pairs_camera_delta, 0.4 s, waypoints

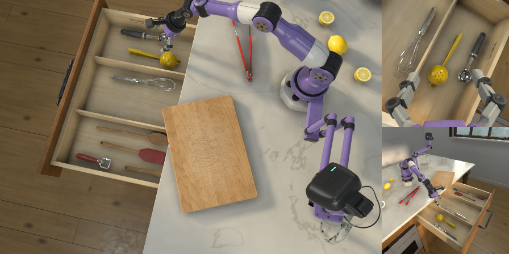R -116 -321 1078, -52 20 83, -30 -95 5, 80. Camera 1161, -1 -24 -97

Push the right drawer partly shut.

position x=-54 y=+51 z=+39 rotation rx=-7.0 ry=-4.8 rz=+21.6
